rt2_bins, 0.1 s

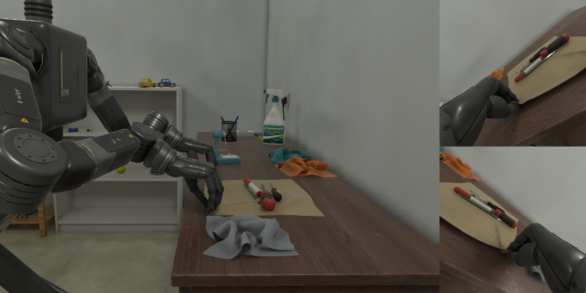R 448 -164 823, 34 0 -94, 94 -1 34, 0, tips 14 38 126, 20 51 126, 3 51 126, -13 47 121, -28 49 109. L 446 80 823, 35 -1 -94, -94 1 -35, 0, tips 15 -42 125, 21 -54 127, 3 -48 126, -13 -47 122, -27 -49 110. Base. Camera 429 -964 1108, 5 98 -18, 100 -4 1

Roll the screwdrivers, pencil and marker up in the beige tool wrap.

0 128 128 129 128 128 128 206 128 114 130 128 139 129 128 137 129 128 136 128 129 137 127 128 128 128 128 128 128 255 128 128 128 128 128 128 128 128 128 128 128 128 128 128 128 128 128 128
